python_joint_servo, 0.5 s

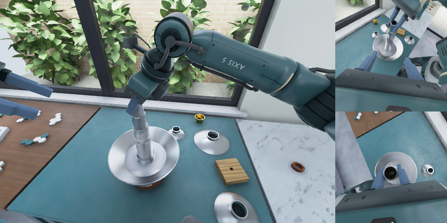R joints 96 6 -72 92 -89 77 11, 416 146 312, 13 51 -85, 97 -24 0, 33. L joints 19 65 36 121 -59 102 -16, 318 312 374, 36 -69 -63, -89 -46 0, 76. Torso joints 421. Base. Head 8 36. Camera 116 13 524, 80 12 -59, 14 -99 0
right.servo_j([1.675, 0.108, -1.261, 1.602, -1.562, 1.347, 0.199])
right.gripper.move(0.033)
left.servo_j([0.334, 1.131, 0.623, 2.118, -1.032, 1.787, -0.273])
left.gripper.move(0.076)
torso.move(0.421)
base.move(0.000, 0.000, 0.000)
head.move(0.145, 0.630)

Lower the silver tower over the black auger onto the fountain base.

right.servo_j([1.655, 0.114, -1.278, 1.622, -1.582, 1.329, 0.206])
right.gripper.move(0.000)
left.servo_j([0.334, 1.130, 0.624, 2.119, -1.032, 1.788, -0.272])
head.move(0.144, 0.628)
